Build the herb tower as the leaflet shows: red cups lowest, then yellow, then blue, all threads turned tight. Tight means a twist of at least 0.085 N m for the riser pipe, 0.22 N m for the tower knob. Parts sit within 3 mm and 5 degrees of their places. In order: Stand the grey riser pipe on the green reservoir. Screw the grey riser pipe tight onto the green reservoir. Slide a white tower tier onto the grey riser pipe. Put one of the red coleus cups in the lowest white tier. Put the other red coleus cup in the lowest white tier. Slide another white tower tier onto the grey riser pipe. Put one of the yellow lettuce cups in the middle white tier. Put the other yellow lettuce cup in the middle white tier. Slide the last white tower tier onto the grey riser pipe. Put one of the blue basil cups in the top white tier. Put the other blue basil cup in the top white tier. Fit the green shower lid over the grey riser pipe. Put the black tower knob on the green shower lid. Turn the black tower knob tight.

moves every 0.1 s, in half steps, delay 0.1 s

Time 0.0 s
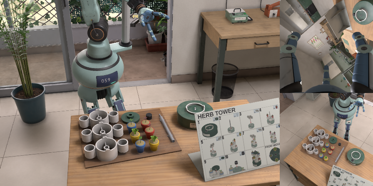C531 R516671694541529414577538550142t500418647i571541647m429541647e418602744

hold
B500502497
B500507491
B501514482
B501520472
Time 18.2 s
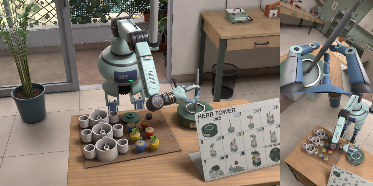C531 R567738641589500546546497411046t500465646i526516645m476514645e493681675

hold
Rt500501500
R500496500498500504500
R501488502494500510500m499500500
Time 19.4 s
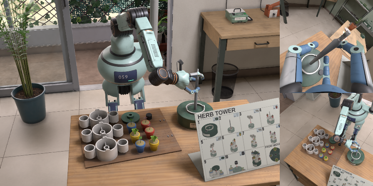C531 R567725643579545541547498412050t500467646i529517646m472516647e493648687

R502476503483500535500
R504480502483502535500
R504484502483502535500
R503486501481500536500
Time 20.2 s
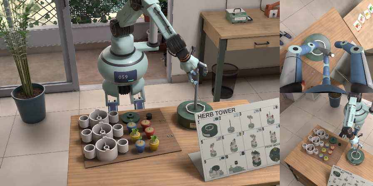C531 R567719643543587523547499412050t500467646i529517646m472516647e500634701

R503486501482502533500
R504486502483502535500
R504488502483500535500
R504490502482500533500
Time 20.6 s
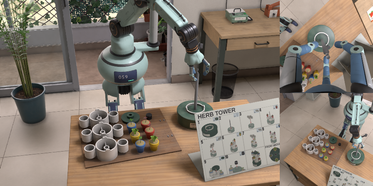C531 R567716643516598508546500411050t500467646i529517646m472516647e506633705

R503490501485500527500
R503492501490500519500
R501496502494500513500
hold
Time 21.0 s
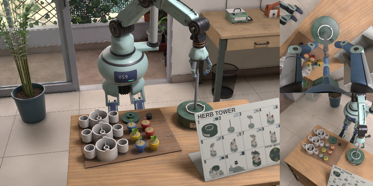C531 R567714643502600501546500411050t500467646i529517646m472516647e511634707

R500500500
hold
hold
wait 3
R500510500t500505500i497498500m505498500
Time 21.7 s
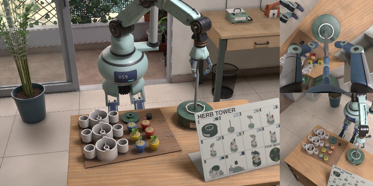C531 R567714643500600500546500411050t500467646i529517646m472516647e511634707

R500518500
R500520500t500505500i497498500m505497500
R499518498t500505500i497498500m504497500
R499512498t500504500i497498500m504497500
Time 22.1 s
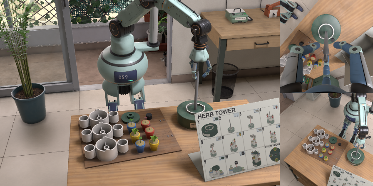C531 R567718643500600500546500411039t500473646i526515646m477513647e511635707

Rt500504500i497498500m505497500
Rt500504500i497498500m505497500
Rt500504500i497498500m505497500
Rt500504500i497498500m505497500
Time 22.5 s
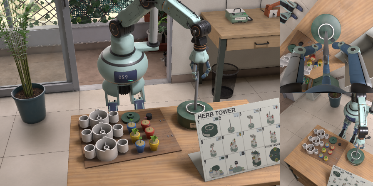C531 R567719643500600500546500411029t500479646i522513646m482510647e511635707

Rt500504500i496498500m505497499
Rt500504500m505497499
Rt500504500i496498500m505498500
Rt500504500i496498500m500501500
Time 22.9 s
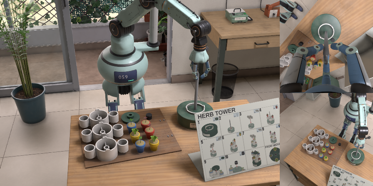C531 R567719643500600500546500411019t500484646i518511646m487508647e511635707

Rt500504500m499500499
Rt500499500i496498500m499500499
Rt500499500i496498500
R500500500i496498500
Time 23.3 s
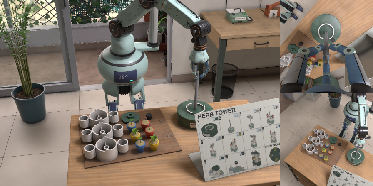C531 R567719643500600500546500411016t500484647i514508646m486508646e511635707

R500500500500508500500i496498500
R500500500500544500500i496498500
R500500500500582500500t500501500i500499500
R500500500500598500500t500505498i495497497m506497498
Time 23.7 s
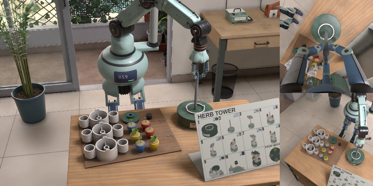C531 R567718643500600500517500401015t500484647i512506647m486509646e511635707

R498500501500602500500t500510496i489494493m512493494
R498500501500602500500t500513494i484492490m516490491
R500500500500604500500t500511494
R500500500500606500500i484493490
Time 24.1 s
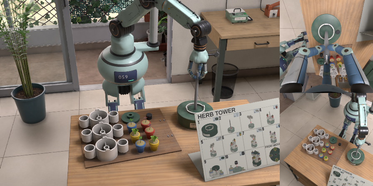C531 R567719643500600500443500418011t500487646i511505646m488509646e512635707

R498498501500604500500
R499498503500604500500
R501500502500602500500m513490491
R501498502500604500500
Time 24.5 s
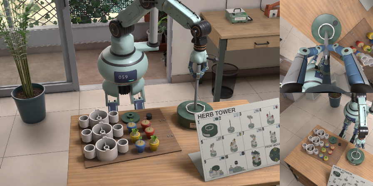C531 R567719643500600500400500491010t500487646i512505646m488508646e512635706

R499498503500602500500
R501498502500602500500
R501498502500598500500i483494491m512489492
R502498503500560500500
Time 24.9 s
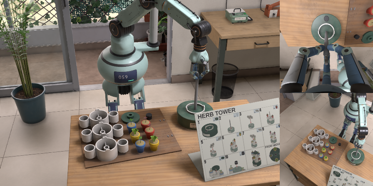C531 R567719643500600500416500554010t500487646i512504646m488508646e512635706

R502498503500522500500
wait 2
Rt500508496i487496493m510492494
Rt500503499i495499498m503497498
Rt500499500i501501500m499501500
Rt500497500i503502500m497502500
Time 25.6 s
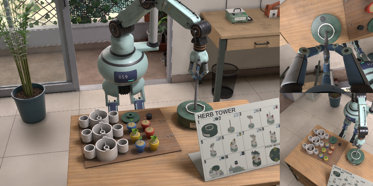C531 R567719643500600500421500562014t500485646i514505646m487509646e512635706

Rt500495500i504502500m496502500
Rt500494500i505505500m495502500
Ri505505500m496501501
Ri502503500
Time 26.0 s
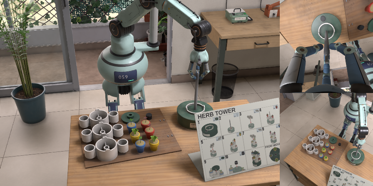C531 R567719643500600500421500562025t500480646i518509646m483511646e512635707

R500500500500492500500
R500500500500456500500m499500500
R500500500500418500500
R500500500500400500500
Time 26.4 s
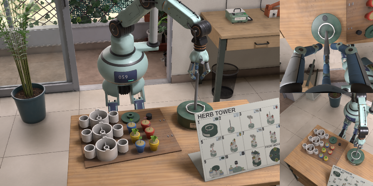C531 R567719643500600500406500533027t500479646i519510646m482511647e512635707

R500500500500396500500
R500500500500394500500
R500500500500396500500
R500500500500396500500
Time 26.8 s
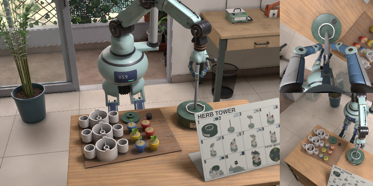C531 R567719643500600500409500458027t500479646i519510646m482511646e512635707

R500500500502394499500
R500500500502394499500
R499500498500394500500
R500500500500394500500
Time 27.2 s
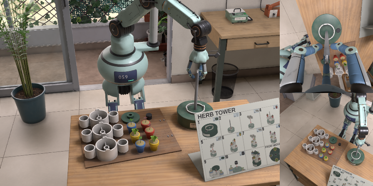C531 R567719643500600500467500406027t500479646i519510646m482511646e512635707

R500500500500394500500
R500500500500396500500
R500500500500394500500
R500500500500394500500
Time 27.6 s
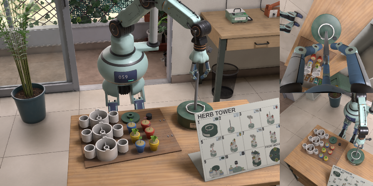C531 R567719643500600500544500410027t500479646i519510646m482511646e511635707

R500500500500396500500
R500500500500396500500
R500500500500394500500
R500500500500394500500
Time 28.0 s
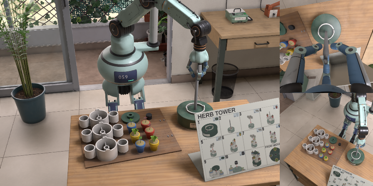C531 R567719643500600500595500467027t500479646i519510646m482511646e511635707

R500500500500394500500
R500500500500396500500
R500500500500396500500
R500500500500394500500
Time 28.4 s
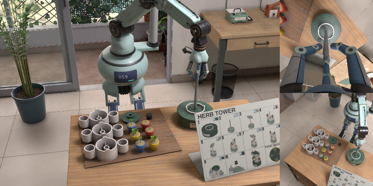C531 R567719643500600500590499544027t500479646i519510646m482511646e511635707

R500500500500394500500
R500500500498394501500
R500500500498396501500
R500500500500394500500
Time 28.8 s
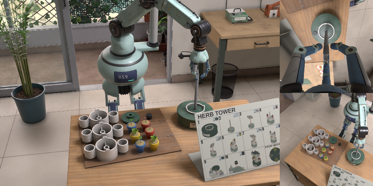C531 R567719643500600500532500595027t500479646i519510646m482511646e511635707

R500500500500394500500
R500500500500394500500
R500500500500402500500
R500500500500438500500
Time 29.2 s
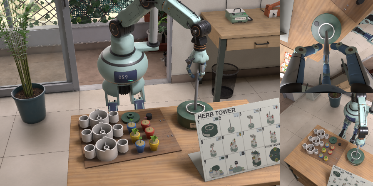C531 R567719643500600500456500590027t500479646i519510646m482511646e511635707

hold
hold
hold
Rt500504500i496498500m504498500
hold
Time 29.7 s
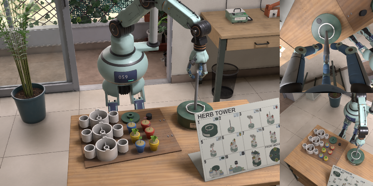C531 R567719643500600500448500585025t500480646i518510646m482510647e511635707

Rt500504500i496498500m504498500
Rt500504500i496498500m504497500
Rt500504500i496498500m504497500
Rt500504500i496498500m504497500
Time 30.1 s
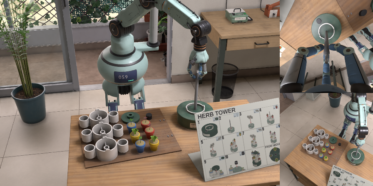C531 R567719643500600500448500586014t500485646i514508647m487507647e511635707

Rt500499500i500500499m505498500
Rt500502499i496498498m504498498
Rt500507496i489494494m509495494
Rt500510496i487493494m511494493
R500500500500522500500i488493494
R500500500500564500500
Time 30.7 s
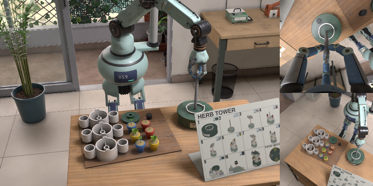C531 R567719643500600500450500587011t500486646i513507646m489506646e511635707

R500500500500596500500t500508496
R500500500500606500500i487493493m511493493
R500500500500606500500t500510495i486492492m513493492
R500500500500604500500t500511494i484491491m514492491
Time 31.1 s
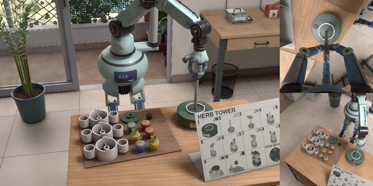C531 R567719643500600500516500599011t500486646i513507646m489506646e511635707

R500500500500606500500t500512494i484491490m515492491
R501500502500606500500
R499500503500604500500
R499500503500606500500
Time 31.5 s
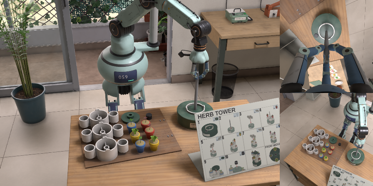C531 R567719643500600500587500549010t500487646i512507646m489506646e511635707

R501500502500606500500
R501500502502606499500
R501500502502604499500
R501500502500604500500
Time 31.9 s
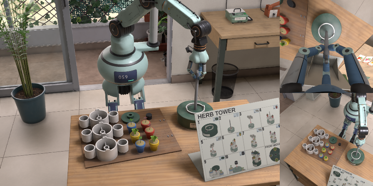C531 R567719643500600500598500483010t500487646i512507646m489506646e511635706

R502500503500606500500
R502500503500606500500
R502500503500604500500
R504500502500604500500
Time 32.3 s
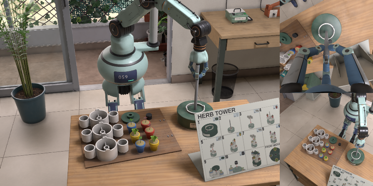C531 R567719643500600500557500418010t500487646i512507646m489506646e512635706

R503500501500604500500
R503500501499606498500
R503500501499608498500
R503500501500606500500
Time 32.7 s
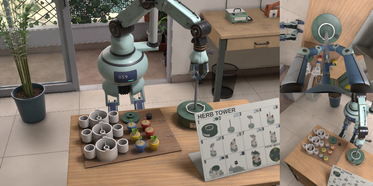C531 R567719643500600500482500402010t500487646i512507646m489506646e511635707

R503500501500606500500
R503500501500606500500
R503500501500604500500
R503500501500604500500
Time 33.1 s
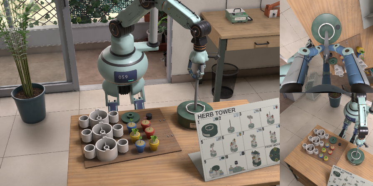C531 R567719643500600501418500443010t500487646i512507646m489506646e512635706

R502500499499606498500
R502500499498606501500i485490491m515491490
R502500499500606500500
R502500499500606500500
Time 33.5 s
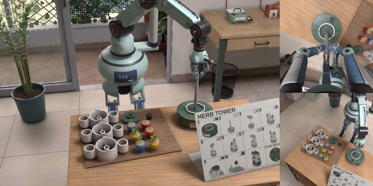C531 R567719643500600500402500519010t500487646i512507646m490506646e512635706

R500500500500582500500
R500500500500538500500
R500500500500510500500t500509495i487492493m512492493
Rt500508496i489493494m509493494
